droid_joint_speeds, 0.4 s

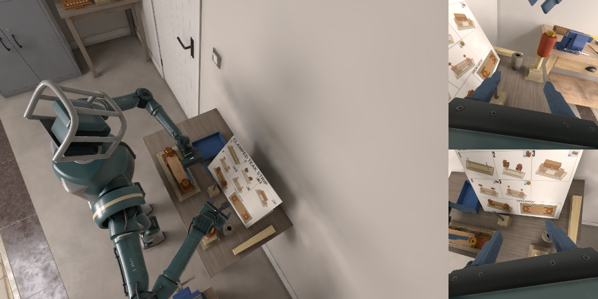R joints 75 101 -79 131 -98 47 12, 398 -353 1100, 57 24 -79, 38 -93 -1, 80. L joints 64 21 -94 94 -63 15 -56, 403 -153 1005, 1 -94 -34, -100 -1 -1, 80. Torso joints 502. Base. Camera 179 -541 2189, 31 35 -88, 86 -50 10

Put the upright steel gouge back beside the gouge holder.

[0.00, 0.00, 0.00, 0.00, 0.00, 0.00, 0.00, 0.27, 0.15, 0.03, -0.13, 0.13, -0.06, -0.12, 0.19, 0.27, 0.000, 0.000, 0.000, 0.000]
